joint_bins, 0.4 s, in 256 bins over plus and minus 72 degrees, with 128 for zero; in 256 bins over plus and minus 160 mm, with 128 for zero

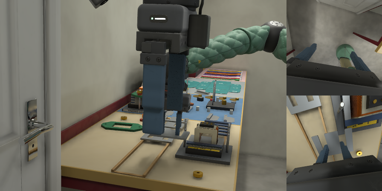R joints 124 44 -120 110 -70 78 147, 727 -203 91, 0 -1 -100, -100 0 0, 38. L joints -7 125 23 108 128 -92 28, 605 471 320, 0 0 -100, 0 -100 0, 110. Torso joints 478. Base. Camera 518 893 422, 26 -95 -19, -96 -27 4

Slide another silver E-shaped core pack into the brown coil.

133 137 127 147 125 127 139 0 128 128 128 128 128 128 128 255 129 128 128 128
